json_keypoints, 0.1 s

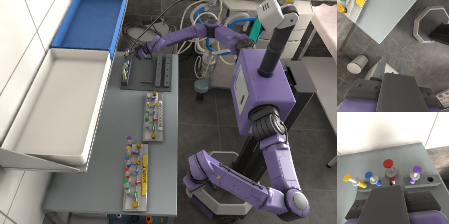R 702 -406 101, 86 2 -50, 2 -100 0, 15. L 357 441 162, 0 0 -100, -86 -52 0, 38. Camera 496 864 1159, -3 -63 -78, -100 0 4
{"right": {"points": [598.6, -408.0, 161.3, 701.9, -388.4, 101.0, 702.7, -423.1, 101.1]}, "left": {"points": [356.4, 441.0, 281.7, 332.0, 426.0, 161.6, 381.7, 456.0, 161.8]}}

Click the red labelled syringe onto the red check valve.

{"right": {"points": [566.6, -398.1, 195.1, 669.9, -384.6, 134.7, 670.6, -404.5, 134.8]}, "left": {"points": [356.0, 441.0, 281.8, 331.7, 426.1, 161.6, 381.4, 456.0, 161.9]}}
